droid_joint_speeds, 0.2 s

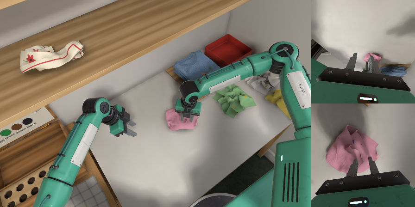R joints 103 29 -109 105 99 -75 -61, 546 -90 34, -1 1 -100, -72 -70 0, 33. L joints 104 47 -96 96 125 -81 -65, 574 174 161, -18 -43 -88, 92 -38 0, 38. Torso joints 474. Base. Camera 134 279 938, 52 -26 -81, -53 -84 -7

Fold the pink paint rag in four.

[-0.07, -0.03, -0.09, -0.02, -0.08, 0.10, 0.02, 0.70, -0.01, 0.00, 0.00, 0.01, -0.01, 0.01, -0.01, 0.65, 0.007, 0.000, 0.000, 0.00]
